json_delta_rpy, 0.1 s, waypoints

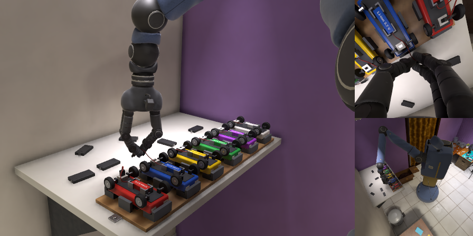R 429 -674 887, 4 6 -100, 96 27 5, 0, tips 0 -6 176, 15 5 177, -15 5 177. Base. Camera 356 109 1231, -4 -95 -31, -100 3 3

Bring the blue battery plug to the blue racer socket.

{"arm": {"position": {"x": 10.0, "y": -0.3, "z": -25.0}, "rotation": {"roll": 0.7, "pitch": -0.8, "yaw": 0.0}, "thumb": {"thumb_x": 0.0, "thumb_y": 1.7, "thumb_z": -0.7}, "index": {"index_x": 0.0, "index_y": -0.8, "index_z": 0.1}, "middle": {"middle_x": 0.0, "middle_y": -0.4, "middle_z": 0.0}}}
